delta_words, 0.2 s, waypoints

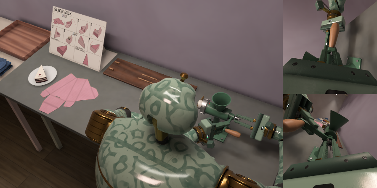R 319 1108 868, -84 0 54, 41 -64 65, 15. L 258 1094 824, 91 16 38, -11 98 -15, 16. Base. Camera 2119, -7 72 69, 100 9 0

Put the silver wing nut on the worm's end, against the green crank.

R left 1 away 1 close 15 L left 1 away 1 ccw 1 close 16 B500500500
